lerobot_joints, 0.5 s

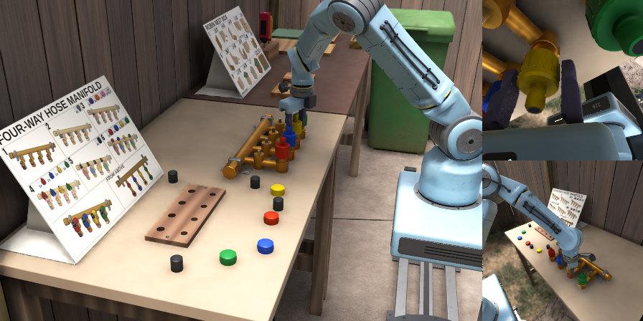R joints -23 40 -58 116 29 58 132, 481 -145 73, 0 -1 -100, -48 -88 1, 47. Torso joints 493. Camera 204 1311 662, 27 -86 -44, -95 -30 0
{"j1.pos": -22.7, "j2.pos": 40.1, "j3.pos": -58.0, "j4.pos": 115.9, "j5.pos": 29.5, "j6.pos": 57.7, "j7.pos": 132.3, "grip.pos": 65, "t1.pos": 493.3}

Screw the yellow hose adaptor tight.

{"j1.pos": -12.0, "j2.pos": 35.2, "j3.pos": -41.4, "j4.pos": 111.9, "j5.pos": 17.9, "j6.pos": 52.0, "j7.pos": 92.2, "grip.pos": 65, "t1.pos": 493.3}
